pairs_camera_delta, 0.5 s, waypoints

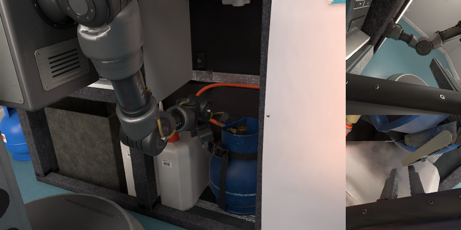R 115 101 1240, 17 61 78, 33 71 -63, 20. L -311 -148 1060, 89 30 -33, -35 1 -94, 110. Camera 889, -7 -91 -41

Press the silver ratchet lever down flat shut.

R: position x=+15 y=-1 z=+17 rotation rx=+0.0 ry=-0.1 rz=-0.1 | L: position x=+0 y=+0 z=+0
